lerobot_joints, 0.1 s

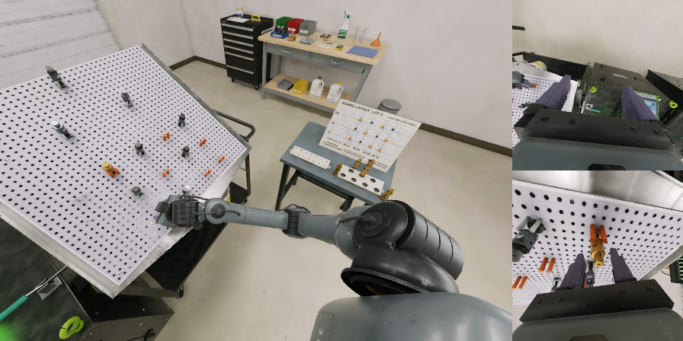R joints 21 16 -27 106 -12 -70 25, 626 -120 1030, 77 9 -63, -26 95 -18, 45. L joints -11 145 40 115 -75 55 149, 383 261 1338, 0 0 -100, 0 100 0, 94. Torso joints 485. Base. Head -60 52. Camera 198 -65 1611, 31 -53 -79, -86 -51 0
{"right_j1.pos": 21.4, "right_j2.pos": 15.9, "right_j3.pos": -26.8, "right_j4.pos": 106.3, "right_j5.pos": -12.2, "right_j6.pos": -70.3, "right_j7.pos": 24.9, "right_grip.pos": 48, "left_j1.pos": -11.2, "left_j2.pos": 145.5, "left_j3.pos": 39.9, "left_j4.pos": 114.7, "left_j5.pos": -74.9, "left_j6.pos": 55.2, "left_j7.pos": 148.9, "left_grip.pos": 100, "t1.pos": 485.2, "forward.pos": 0.0, "left.pos": 0.0, "turn_left.pos": 0.0, "pan.pos": -59.6, "tilt.pos": 52.3}

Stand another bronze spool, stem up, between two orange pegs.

{"right_j1.pos": 19.8, "right_j2.pos": 13.5, "right_j3.pos": -22.8, "right_j4.pos": 110.6, "right_j5.pos": -15.4, "right_j6.pos": -75.2, "right_j7.pos": 24.2, "right_grip.pos": 48, "left_j1.pos": -11.2, "left_j2.pos": 145.5, "left_j3.pos": 39.9, "left_j4.pos": 114.6, "left_j5.pos": -74.9, "left_j6.pos": 55.2, "left_j7.pos": 148.9, "left_grip.pos": 100, "t1.pos": 485.2, "forward.pos": -0.2, "left.pos": 0.0, "turn_left.pos": 0.0, "pan.pos": -59.5, "tilt.pos": 52.3}
